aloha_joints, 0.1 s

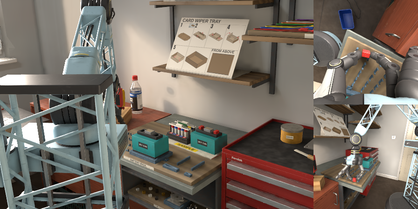R joints -7 55 3 94 6 29 13, 766 140 911, 2 10 -99, 98 -17 0, 21, tips 0 -23 176, 30 121 161, 0 21 178, -30 123 158. Torso joints 668. Base. Camera -934 -416 1633, 94 16 -31, 16 -99 -4
[-0.120, 0.962, 0.054, 1.635, 0.107, 0.512, 0.233, 0.14, 0.000, -0.023, 0.176, 0.030, 0.121, 0.161, 0.000, 0.021, 0.178, -0.030, 0.123, 0.158, 0.668, 0.000, 0.000, 0.000]

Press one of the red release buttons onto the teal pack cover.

[-0.120, 0.963, 0.055, 1.635, 0.107, 0.513, 0.233, 0.02, 0.000, -0.005, 0.168, 0.030, 0.115, 0.165, 0.000, -0.006, 0.165, -0.030, 0.116, 0.165, 0.668, 0.000, 0.000, 0.000]
